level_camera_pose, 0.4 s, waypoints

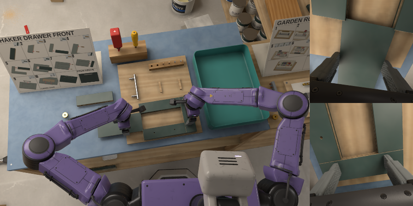R 145 1166 365, -10 99 -2, -17 0 99, 94. L -144 1177 316, -2 100 -1, 16 0 -99, 90. Base. Camera 2066, 0 94 34, 100 0 0
R536791341490599498483500599094 L464794329498600499516500401090 B500500500

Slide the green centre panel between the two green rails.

R536793341489599498484500599094 L465795329497600499517500401080 B500500501
